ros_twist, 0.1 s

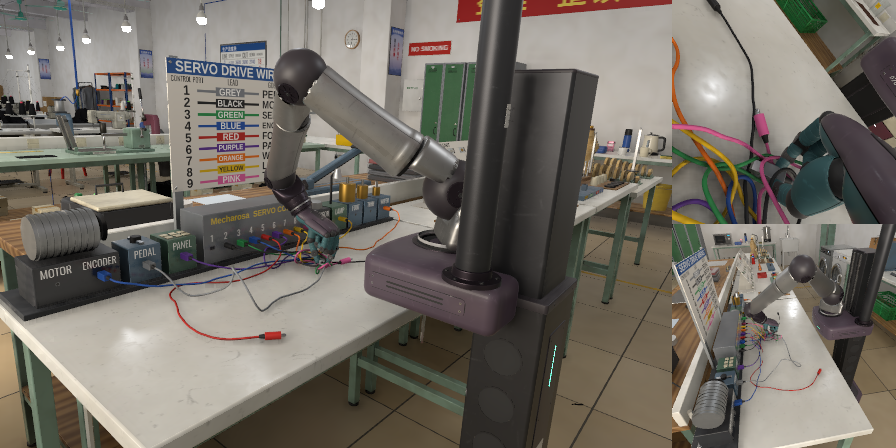R 415 -31 21, 1 -1 -100, -89 -45 0, 4, tips 15 33 124, 16 58 125, 7 45 63, -10 42 56, -22 42 51. Base. Camera -340 811 403, 63 -74 -25, -75 -66 4

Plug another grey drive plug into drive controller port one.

twist: {linear: {x: -0.009, y: 0.017, z: 0.068}, angular: {x: -0.40, y: -0.19, z: 0.00}}
gripper: {position: 0.000}
thumb: {thumb_x: 0.000, thumb_y: 0.000, thumb_z: 0.000}
index: {index_x: 0.000, index_y: 0.000, index_z: 0.000}
middle: {middle_x: 0.000, middle_y: 0.000, middle_z: 0.000}
ring: {ring_x: 0.000, ring_y: 0.000, ring_z: 0.000}
little: {little_x: 0.000, little_y: 0.000, little_z: 0.000}
cmd_vel: {linear: {x: 0.000, y: 0.000}, angular: {z: 0.00}}
